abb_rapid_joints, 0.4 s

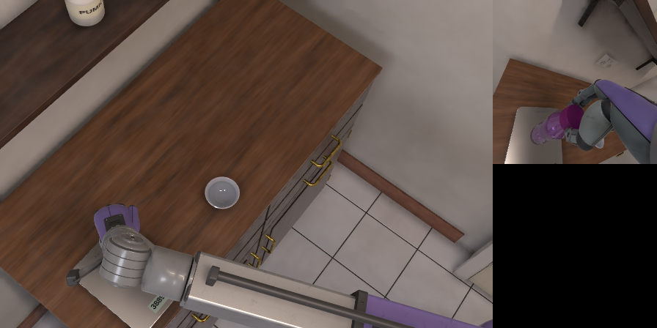R joints -25 98 235 -31 -77 59, 796 250 235, 1 0 -100, 84 -54 1, 35, tips 9 19 121, 26 68 123, 7 70 123, -8 29 64, -17 31 57. Torso joints 655. Camera 430 435 1335, 22 -39 -90, -79 -61 7
MoveAbsJ [-24.7,97.8,235.4,-31.4,-77.0,58.9], vmax, fine, tool0;
g_MoveTo 35.2;
Set_thumb [9.4,18.9,121.1];
Set_index [25.8,68.0,122.9];
Set_middle [6.9,70.3,122.6];
Set_ring [-7.8,28.8,64.4];
Set_little [-16.8,31.4,56.5];
Set_torso [655.1];

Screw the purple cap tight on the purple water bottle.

MoveAbsJ [-26.2,96.3,266.6,-36.0,-86.7,75.3], vmax, fine, tool0;
g_MoveTo 19.3;
Set_thumb [18.8,58.7,105.7];
Set_index [21.3,46.4,116.9];
Set_middle [4.9,48.4,114.3];
Set_ring [-8.0,29.0,62.9];
Set_little [-16.3,31.4,57.3];
Set_torso [653.8];
